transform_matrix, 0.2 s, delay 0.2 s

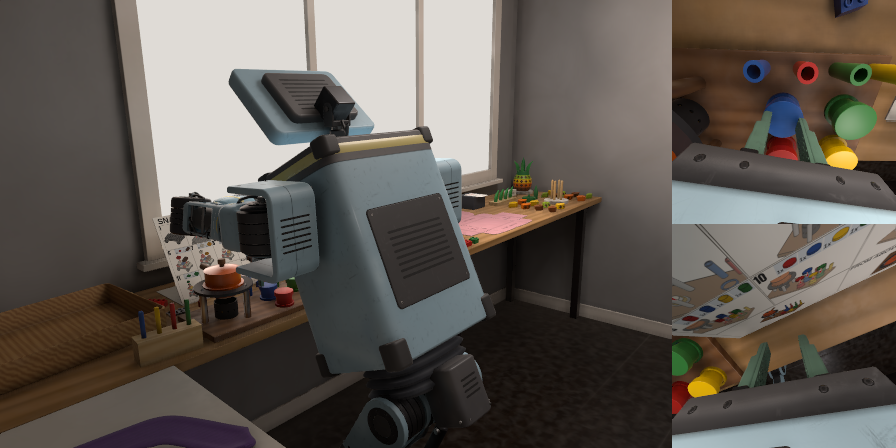R 448 -351 101, 0 0 -100, -24 -97 0, 40. L 494 -50 75, -1 -1 -100, -20 -98 1, 35. Base. Camera -740 801 584, 71 -66 -22, -69 -72 -4
right matrix: 0.972 -0.236 -0.004 0.448 -0.236 -0.972 0.003 -0.351 -0.004 -0.002 -1.000 0.101; gripper: 0.040
left matrix: 0.980 -0.201 -0.011 0.494 -0.201 -0.980 -0.006 -0.050 -0.009 0.008 -1.000 0.075; gripper: 0.035
base: 0.000 0.000 0.000

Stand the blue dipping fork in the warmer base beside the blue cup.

right matrix: 0.972 -0.236 -0.003 0.448 -0.236 -0.972 0.002 -0.351 -0.003 -0.002 -1.000 0.102
left matrix: 0.980 -0.201 -0.010 0.494 -0.201 -0.980 -0.006 -0.048 -0.009 0.008 -1.000 0.099; gripper: 0.040
